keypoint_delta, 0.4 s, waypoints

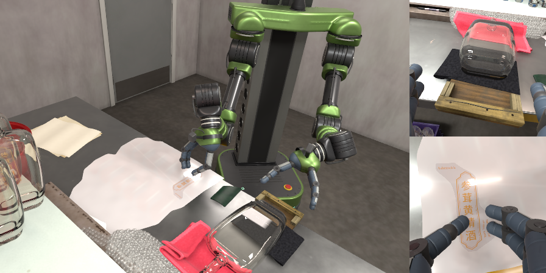R 0 604 737, -40 89 -21, -71 -16 68, 20, tips 0 -19 145, 12 18 147, -12 18 147. L 279 570 617, -54 36 -76, -82 0 58, 126, tips 0 75 145, 12 -74 147, -12 -74 147. Camera 1403, 4 55 84, 100 -7 0

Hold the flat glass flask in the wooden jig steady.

R500506501502501497496500503t500500500i500501500m500501500 L482507482
